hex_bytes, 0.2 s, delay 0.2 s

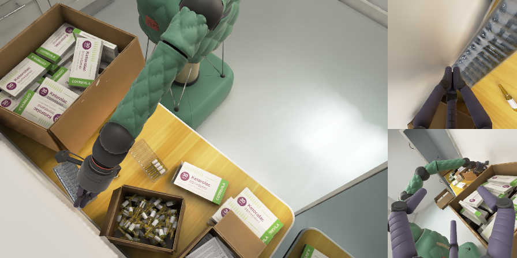R -324 567 750, 59 7 -81, -81 3 -59, 102. L -234 830 192, -46 78 -43, -24 36 90, 4. Camera 884, 7 89 45, 100 -8 0

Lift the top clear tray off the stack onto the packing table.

8008008008008008000007CA81F7D6800800800FEE
